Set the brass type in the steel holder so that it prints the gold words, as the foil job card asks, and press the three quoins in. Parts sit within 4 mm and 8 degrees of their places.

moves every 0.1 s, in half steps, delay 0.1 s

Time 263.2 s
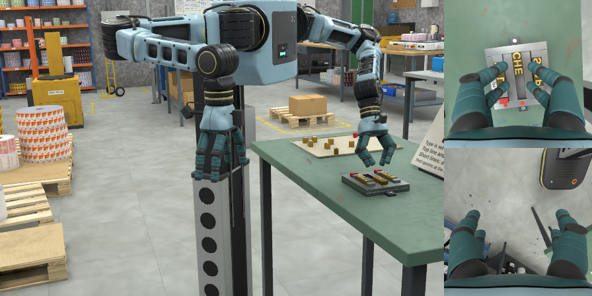C515 R500574502500600500546500589111t519434631i519566631m481566631r481434631e443506552 L614605608503591459400500493029t519522631i519477631m481478631r481522631e627522695

L470480664499604502500e416448635
L470486664499606502500e402468625
L470490664499606504500e400478605
L469494666499606504500
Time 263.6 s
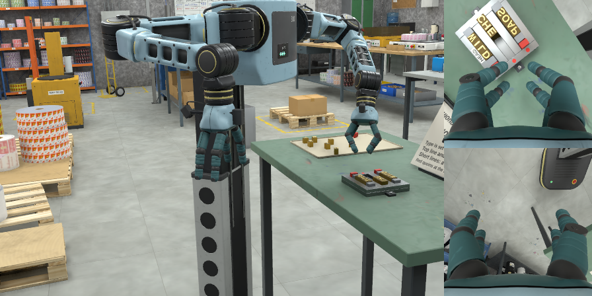C515 R500573502500600500546500589111t519434631i519566631m481566631r481434631e443507552 L610602634482591463411501546029t519522631i519477631m481478631r481522631e615512717

L473498668499606504500
L474500670499606502500
L476504671499606502500
L478508671501606503500e428488536
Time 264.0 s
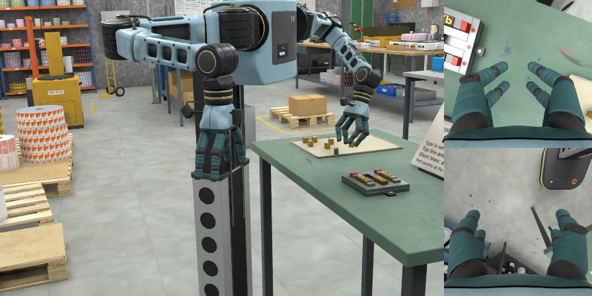C515 R500573502500600500546500589111t519434631i519566631m481566631r481434631e443506552 L605601660465591478450502586029t519522631i519477631m481478631r481522631e601509729

L478512671503604503500
L480516665503600503500
L483520648504576501500
L486522619504550501500
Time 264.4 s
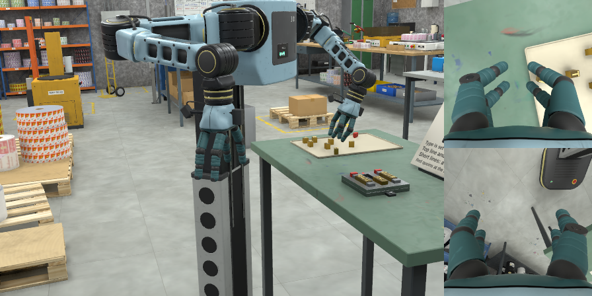C515 R500573502500600500546500589111t519434631i519566631m481566631r481434631e443507552 L602603687459591499502502600029t519522631i519477631m481478631r481522631e589507735

L492518579
hold
L498506518502504501500
hold
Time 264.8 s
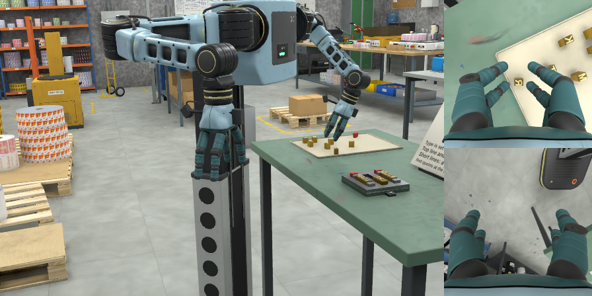C515 R500573502500600500546500589111t519434631i519566631m481566631r481434631e443507552 L600606699459591507517501599029t519522631i519477631m481478631r481522631e584505736

hold
L500500500
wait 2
L501500498
L501500496
hold
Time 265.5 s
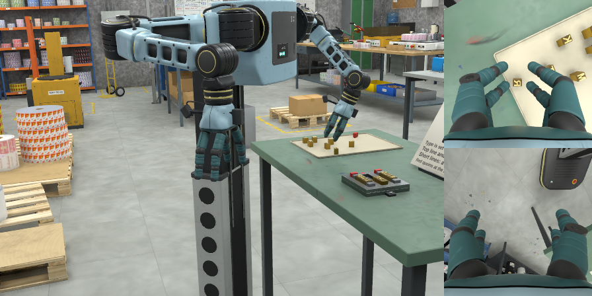C515 R500573502500600500546500589111t519434631i519566631m481566631r481434631e443507552 L600606700459591507518500598029t519522631i519477631m481478631r481522631e584505736

hold
hold
hold
L502518501500498500500
L506536500500496500500
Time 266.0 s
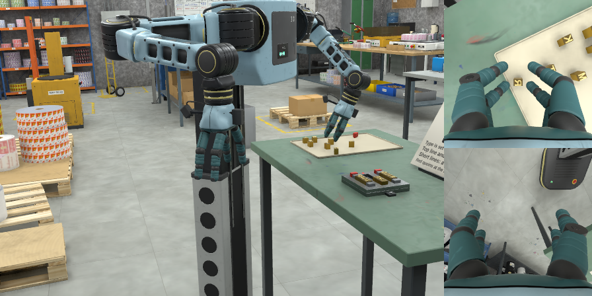C515 R500573502500600500546500589111t519434631i519566631m481566631r481434631e443507552 L601606699459591507518500598029t519522631i519477631m481478631r481522631e585505736

L506550500
L504552499
L503544499
L500534500
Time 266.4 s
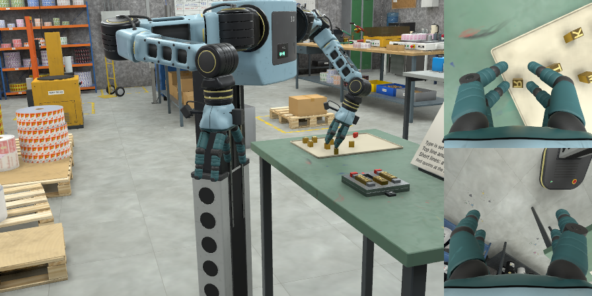C515 R500573502500600500546500589111t519434631i519566631m481566631r481434631e443507552 L601614699458591506516500599029t519522631i519477631m481478631r481522631e590507734

L500520500500500500500
hold
hold
Lt500495500i500504500m500505500r500495500
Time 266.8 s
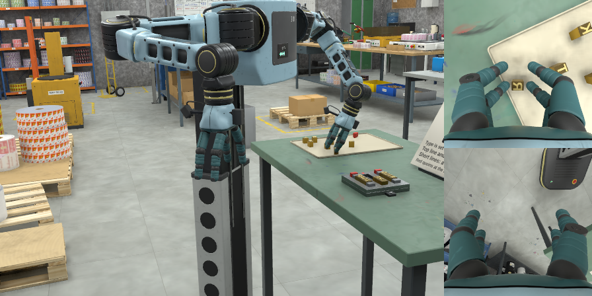C515 R500573502500600500546500589111t519434631i519566631m481566631r481434631e443507552 L601617699458591506516500599029t519522631i519477631m481478631r481522631e594508733

hold
Lt500495500i500504500m500505500r500495500
Lt500497500i500504500m500503500r500496500
Lt500498499i500502499m500503499r500497499
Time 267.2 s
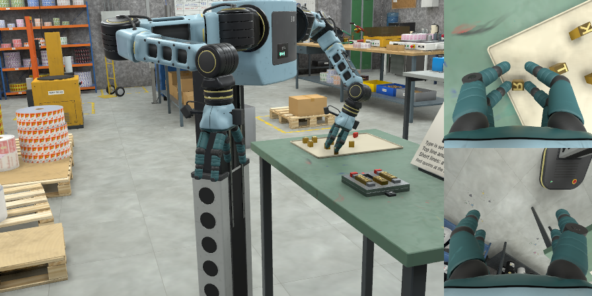C515 R500573502500600500546500589111t519434631i519566631m481566631r481434631e443507552 L601617699458591507516500599019t519517631i519482631m481482631r481518631e594508733

Lt500494497i500509497m500510496r500490496
Lt500490496i500515494m500517493r500483493
Lt500490496i500515494m500518492r500482492
hold
Lt500508504i500491505m500500501r500500501
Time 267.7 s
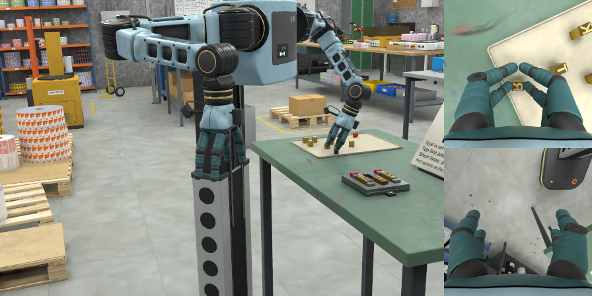C515 R500573502500600500546500589111t519434631i519566631m481566631r481434631e443507552 L601617699458591507516500599000t519508627i519494626m481484630r481516630e594508733

Li500490505
Lt500507503m500501501r500499501
hold
L500498500m500503500
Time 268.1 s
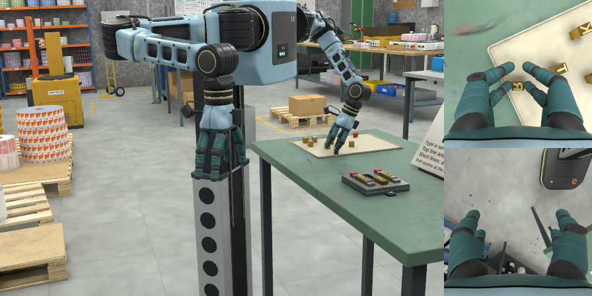C515 R500573502500600500546500589111t519434631i519566631m481566631r481434631e443507552 L601617699458591507516500599012t519515631i519486630m481482632r481517632e594508733

L500488500m500503499r500497499
L500476500
L498458499m500504499r500496499
L499444491500504500500m500504499
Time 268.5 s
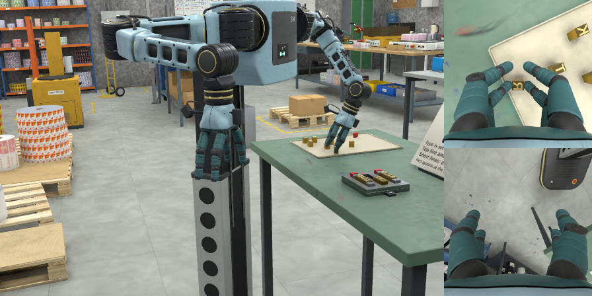C515 R500573502500600500546500589111t519434631i519566631m481566631r481434631e443507552 L602615699458591506516500599014t519516631i519485631m481483632r481517632e592508733

L503440449503520499500r500496498
L509446398504540499500m500504498
L513460357507556498500m500505498r500495498
L516470335507564498500
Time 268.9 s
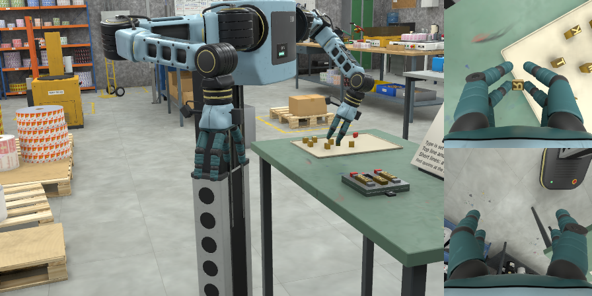C515 R500573502500600500546500589111t519434631i519566631m481566631r481434631e443507552 L602606691460591513528499596014t519516631i519485631m481483632r481517631e591507734

L516480327508568496500
L517486325506570495500m500505498
L515492324504570495500r500494498
L512496326504570495500
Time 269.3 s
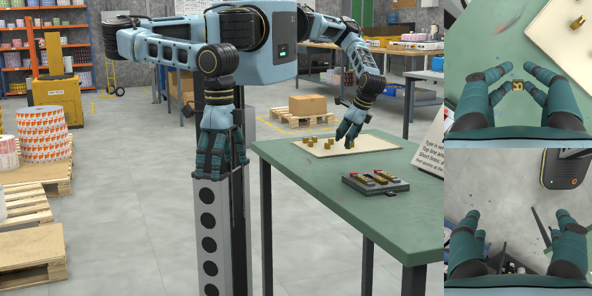C515 R500573502500600500546500589111t519434631i519566631m481566631r481434631e443507552 L605603668468590528557494582014t519516631i519485631m481483631r481517631e615514717

L511498323502568494500m500506498
L513502324502568494500r500494498e556532295
L513508324502568494500e530524296
L513512330500566494500r500493498
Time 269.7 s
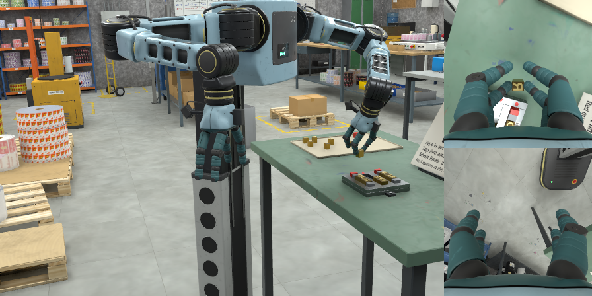C515 R500573502500600500546500589111t519434631i519566631m481566631r481434631e443507552 L608603641483590540583491556014t519516631i519485631m481483631r481517631e630521687

L510518352500552494500
L507522383497534495500m500507498
L504518428
Lr500493498
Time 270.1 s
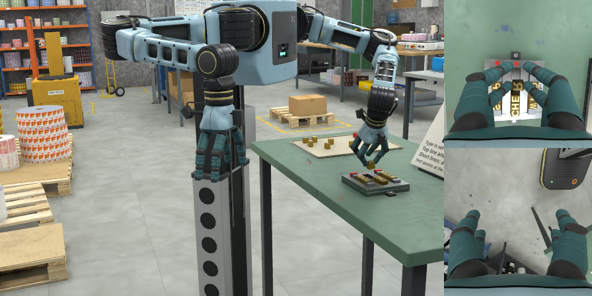C515 R500573501500600500546500589111t519434631i519566631m481566631r481434631e443506552 L611606614499590544595488527014t519516631i519485631m481483631r481517631e630525659

L501504490498502499500
Lm500508498
Lr500492498
hold
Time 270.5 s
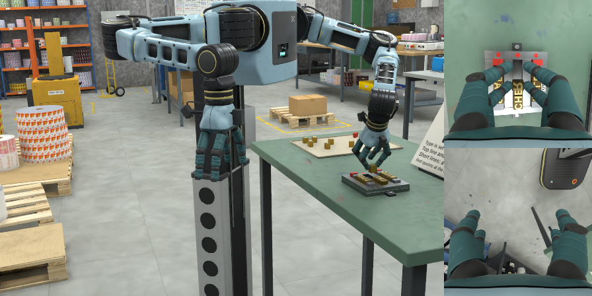C515 R500573502500600500546500589111t519434631i519566631m481566631r481434631e443506552 L611607612500590544596487526014t519516631i519485631m481483631r481517631e628526655

hold
Lm500508497r500492497
L500500506
Lm500509497
L500500506r500492497
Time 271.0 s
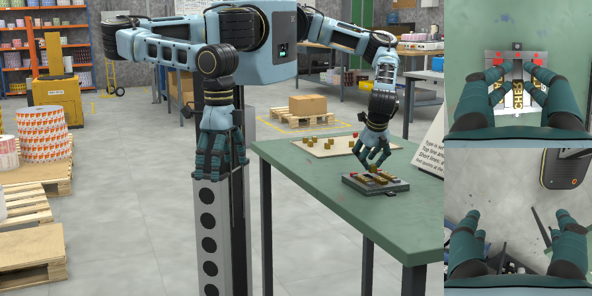C515 R500573502500600500546500589111t519434631i519566631m481566631r481434631e443506552 L611607611500590544596487526014t519516631i519485631m481483631r481516631e629526655

Lr500491497
hold
hold
L499500502m500510496
L501504503500498500500
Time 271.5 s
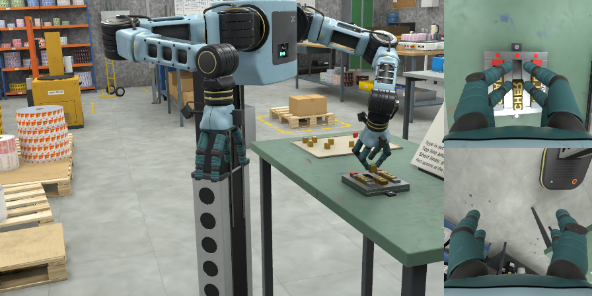C515 R500573502500600500546500589111t519434631i519566631m481566631r481434631e443506552 L611607612500590544596487526014t519516631i519485631m481483631r481516631e629526655

L503510503
L506512502
L506514502498498499500r500490496
L504514501
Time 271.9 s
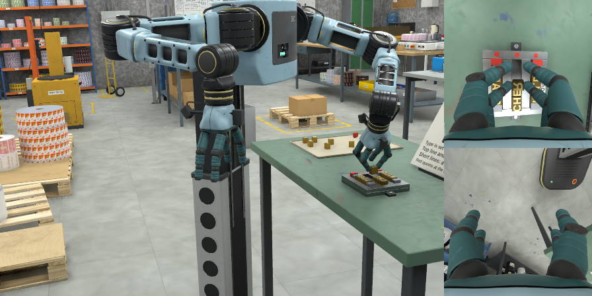C515 R500573502500600500546500589111t519434631i519566631m481566631r481434631e443506552 L612609612500590544596487527014t519516631i519485631m481484631r481516631e628527655

L501514503
L499514502500498500500
L499514502m500510496
L497512501
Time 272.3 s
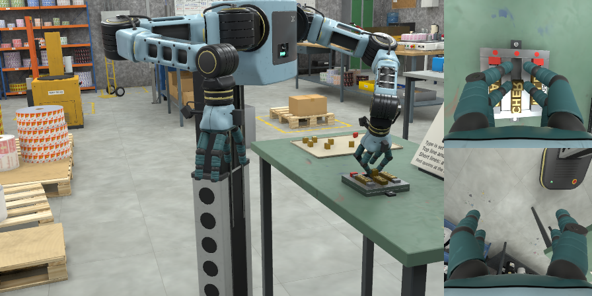C515 R500573502500600500546500589111t519434631i519566631m481566631r481434631e443506552 L612611612499590543595488528014t519516631i519485631m481484631r481516631e628528655

L495508503m500511496
L493506502r500490496
L496504501498500506500
L502506501496500513500r500489496
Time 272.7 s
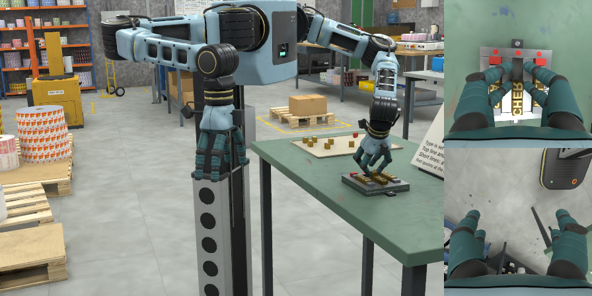C515 R500573502500600500546500589111t519434631i519566631m481566631r481434631e443506552 L612612612499590544595488528014t519516631i519485631m481484631r481516631e627529654

L506508500494500519500
L511510499493500521500
hold
L504504499495500509500
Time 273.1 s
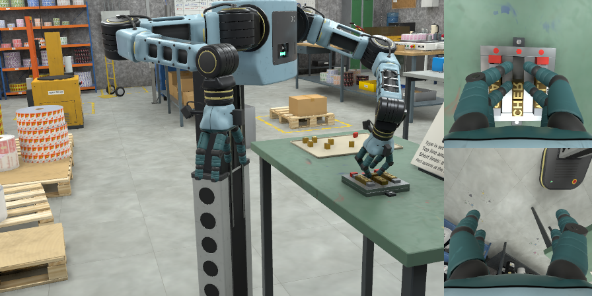C515 R500573502500600500546500589111t519434631i519566631m481566631r481434631e443506552 L613614611490591541596497528014t519516631i519485631m481484631r481516631e627530656

Lm500512496
hold
hold
Lt500504500i500496500m500508497r500492497
Lt500507500i500493500m500504497r500496497
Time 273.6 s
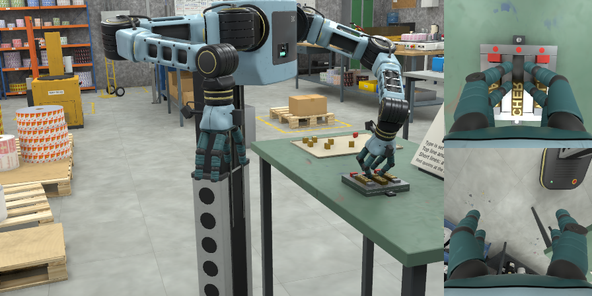C515 R500573502500600500546500589111t519434631i519566631m481566631r481434631e443506552 L613614611488591540596500528014t519516631i519485631m481484631r481516631e627530657

Lm500503497r500498497
Lm500502498r500498498
Li500498500m500501499r500499499
Lm500500499r500500499
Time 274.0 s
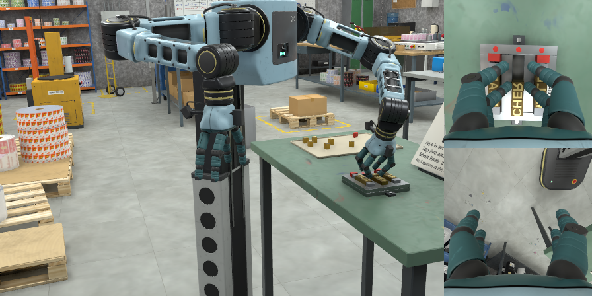C515 R500573502500600500546500589111t519434631i519566631m481566631r481434631e443506552 L613614611488591540596500528027t519522631i519479631m481483630r481517630e627530657

Lm500499500r500501500
Lm500498500r500501500
Lm500497501r500503501
Lm500496501r500504501
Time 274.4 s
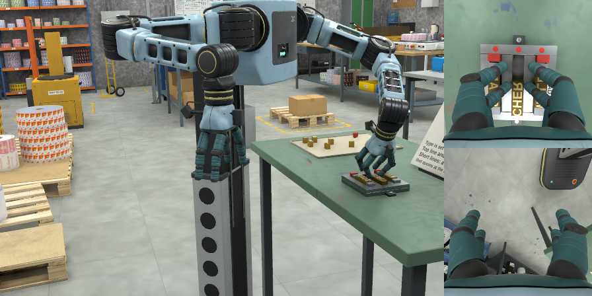C515 R500573502500600500546500589111t519434631i519566631m481566631r481434631e443506552 L613614611488591540596500528028t519522631i519478631m481481630r481518630e627530657

hold
Lr500502501
hold
L499498504
L499490504
L499480504
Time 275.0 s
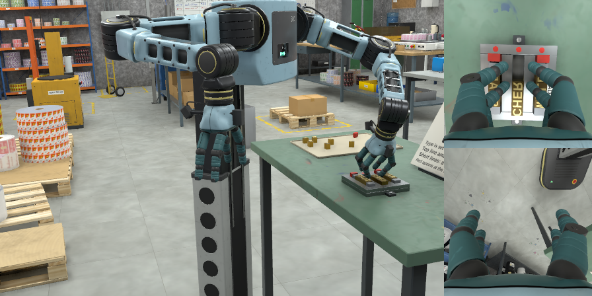C515 R500573502500600500546500589111t519434631i519566631m481566631r481434631e443506552 L613614611488591540596500528028t519522631i519478631m481478631r481522631e627530657

L499464502
L500450506500498500500
L501446538500476500500e520468550
L504452583502444501500
